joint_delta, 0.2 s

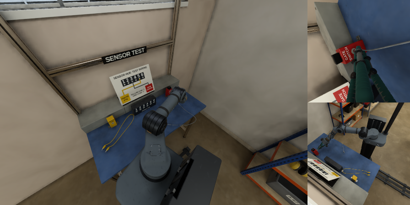R joints 51 35 87 58 97 40 -97, 359 -739 70, 58 -57 -58, -76 -12 -64, 8. Torso joints 916. Base. Camera -13 106 890, 42 -54 -73, -79 -61 0

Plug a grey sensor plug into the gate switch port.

R500495503494503498503492 B500500500
